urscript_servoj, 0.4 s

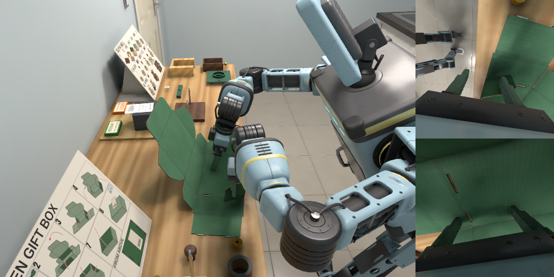R joints 106 33 -80 110 66 -94 80, 515 -126 17, 27 -3 -96, 11 99 0, 109. L joints 119 36 -87 117 94 -87 -16, 424 102 55, -2 -10 -99, 99 -13 0, 68. Torso joints 389. Base. Camera 521 814 729, 2 -83 -56, -100 1 -4
servoj([1.8542, 0.5795, -1.3908, 1.9224, 1.1576, -1.6452, 1.3979]) # right
rq_move(2) # right
servoj([2.0813, 0.6209, -1.5229, 2.0417, 1.6443, -1.5192, -0.2782]) # left
rq_move(97) # left
set_torso([0.389])
set_base([0.000, 0.000, 0.0000])

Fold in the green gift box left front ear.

servoj([1.8254, 0.5832, -1.4080, 1.9070, 1.1408, -1.6085, 1.3810]) # right
rq_move(1) # right
servoj([2.1238, 0.3756, -1.5665, 1.9461, 1.6393, -1.5674, -0.1276]) # left
rq_move(161) # left
set_base([0.000, 0.000, 0.0001])
